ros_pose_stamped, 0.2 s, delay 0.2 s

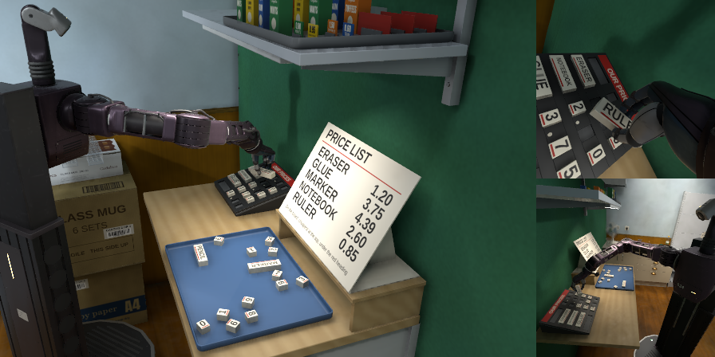R 492 -470 134, 9 -3 -100, 99 -13 9, 21, tips 13 22 104, 20 56 105, 5 56 105, -9 36 47, -18 35 43. Base. Camera -800 -1221 758, 80 45 -40, 49 -87 1
pose: {position: {x: 0.4923, y: -0.4700, z: 0.1341}, orientation: {x: 0.751, y: 0.658, z: 0.024, w: 0.042}}
gripper: {position: 0.0213}
thumb: {thumb_x: 0.0128, thumb_y: 0.0225, thumb_z: 0.1043}
index: {index_x: 0.0196, index_y: 0.0564, index_z: 0.1051}
middle: {middle_x: 0.0047, middle_y: 0.0564, middle_z: 0.1054}
ring: {ring_x: -0.0086, ring_y: 0.0356, ring_z: 0.0469}
little: {little_x: -0.0183, little_y: 0.0350, little_z: 0.0428}
base: {forward: 0.0000, left: 0.0000, turn_left: 0.000}

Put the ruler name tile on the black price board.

pose: {position: {x: 0.5954, y: -0.4136, z: 0.1367}, orientation: {x: 0.862, y: 0.482, z: 0.052, w: 0.144}}
gripper: {position: 0.0064}
thumb: {thumb_x: 0.0137, thumb_y: 0.0361, thumb_z: 0.1000}
index: {index_x: 0.0188, index_y: 0.0494, index_z: 0.1034}
middle: {middle_x: 0.0046, middle_y: 0.0496, middle_z: 0.1032}
ring: {ring_x: -0.0088, ring_y: 0.0350, ring_z: 0.0473}
little: {little_x: -0.0180, little_y: 0.0350, little_z: 0.0427}
base: {forward: 0.0000, left: -0.0001, turn_left: 0.000}
